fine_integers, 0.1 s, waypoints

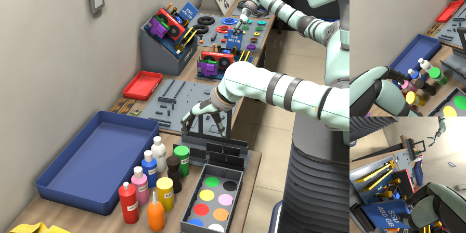R 534 -515 117, 47 12 -87, 2 99 15, 2, tips 12 30 104, 19 44 105, 3 46 105. L 424 407 234, -6 0 -100, -100 -1 6, 81, tips 13 10 103, 18 -89 104, 3 -90 105. Base. Camera 216 1151 841, 30 -76 -58, -94 -34 -4
53374,-51481,11692,815,26458,1914,190,1200,3043,10375,1860,4390,10545,324,4596,10516,42419,40654,23368,21968,-21852,-638,8060,1270,1031,10332,1783,-8903,10426,340,-8952,10525,0,0,0

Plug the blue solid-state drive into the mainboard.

53501,-51564,11379,735,26499,1876,0,1608,4641,9776,1686,3293,10056,385,4132,10317,42437,40623,23381,21971,-21868,-531,8060,1269,1031,10332,1784,-8902,10426,340,-8952,10525,-1,3,3
